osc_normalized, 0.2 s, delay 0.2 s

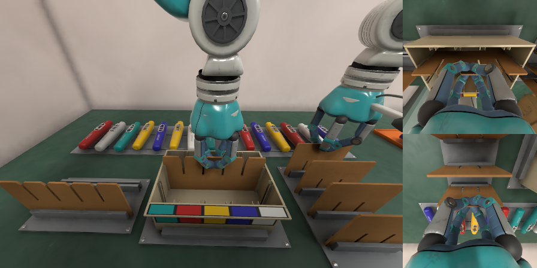R 413 -270 99, 0 0 -100, 72 69 0, 2, tips 0 -7 123, 7 0 122, 0 8 122, -8 0 122. L 368 -23 96, 0 -1 -100, 69 -72 0, 2, tips 0 7 122, 7 0 122, 0 -8 122, -8 0 122. Base. Head 0 34. Camera 166 0 294, 83 0 -56, 0 -100 0

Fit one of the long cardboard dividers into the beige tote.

[0.000, 0.000, 0.000, 0.000, 0.000, 0.000, 1.00, 0.000, 0.000, 0.000, 0.000, 0.000, 0.000, 0.000, 0.000, 0.000, 0.000, 0.000, 0.000, -0.001, 0.000, -0.007, 0.000, 0.000, 0.000, 0.92, 0.000, 0.091, 0.048, 0.118, -0.006, 0.071, 0.000, -0.123, 0.073, -0.121, -0.006, 0.073, 0.000, 0.000, 0.000, 0.000, 0.000]
